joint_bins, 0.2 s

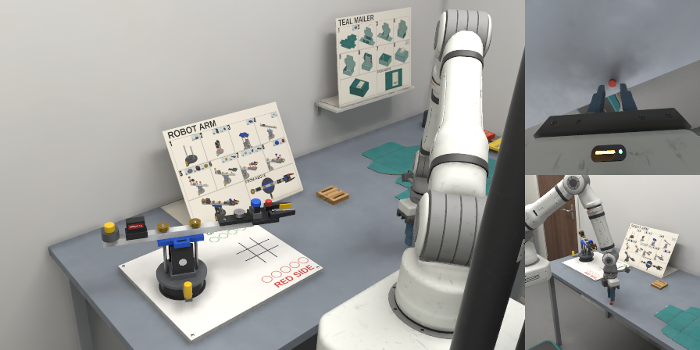R joints 53 48 115 2 17 -35, 347 -372 44, 1 0 -100, -33 -94 -1, 27. Torso joints 582. Base. Camera -296 705 827, 68 -57 -45, -63 -77 2

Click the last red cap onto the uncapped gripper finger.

128 130 127 128 127 128 63 128 128 128 128
